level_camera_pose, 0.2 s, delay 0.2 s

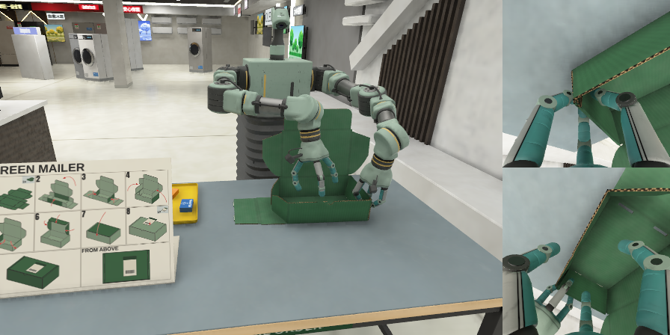R 212 434 887, 20 97 -14, -4 15 99, 110, tips 0 -52 146, 53 31 147, -66 38 147. L 378 498 906, -9 97 21, -99 -7 -10, 11, tips 0 14 147, 5 -11 143, -9 -11 142. Base. Camera 553, 1 39 92, 100 -2 0
R553609472520597486496515599110t500500500i500500500m500500500 L595625477491597521401493490011t500500500i500500500m500500500 B500500500

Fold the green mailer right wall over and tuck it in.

R558598483548587510525475594098i492496500m509495499 L594625477491597521401493490000t500478488i487515489m509510493
